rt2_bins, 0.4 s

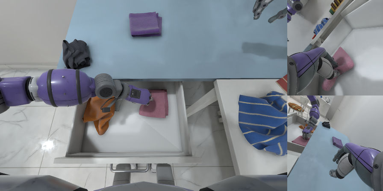R 523 -384 987, 2 6 -100, 34 94 7, 30, tips 15 24 124, 21 70 126, 4 69 125, -13 70 122. L 335 -6 699, 17 -21 -96, 19 96 -18, 3, tips 16 -35 125, 23 -54 126, 4 -53 126, -12 -47 121. Base. Head 0 69. Camera 153 0 1251, 36 0 -93, 0 -100 0

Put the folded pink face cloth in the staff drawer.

0 128 128 128 128 128 128 176 128 128 128 128 128 128 128 128 128 128 128 128 132 135 128 135 125 136 255 128 128 128 128 128 128 128 128 128 128 128 128 128 128 128 128 128
